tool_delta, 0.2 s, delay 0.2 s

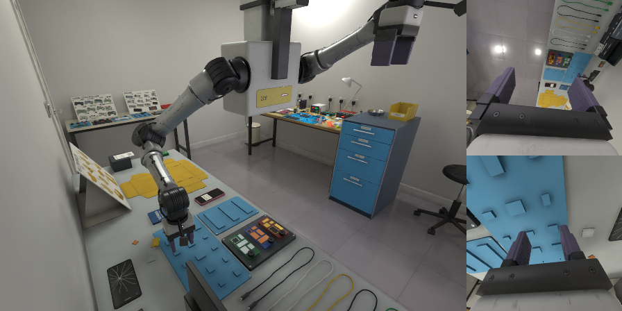R -193 581 584, 0 100 0, -84 0 -55, 53. L 379 14 583, 0 100 0, -80 0 -59, 94. Base. Camera 1449, -1 40 91, 100 2 0

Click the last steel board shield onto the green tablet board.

R450591503499499504500 L500500500500500500500
